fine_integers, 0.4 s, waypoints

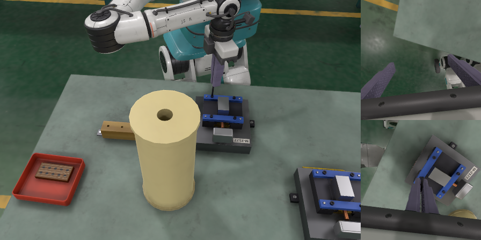R 324 -137 145, 0 0 -100, 100 -3 0, 4. L 397 362 294, 0 0 -100, 0 -100 0, 128. Base. Camera 952 -484 790, -61 22 -76, 34 94 0
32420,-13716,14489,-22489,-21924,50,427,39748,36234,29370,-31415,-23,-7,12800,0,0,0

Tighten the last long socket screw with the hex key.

32467,-13719,14322,-24289,-19929,60,33,39735,36260,29321,-31416,-24,-7,12800,-11,11,0
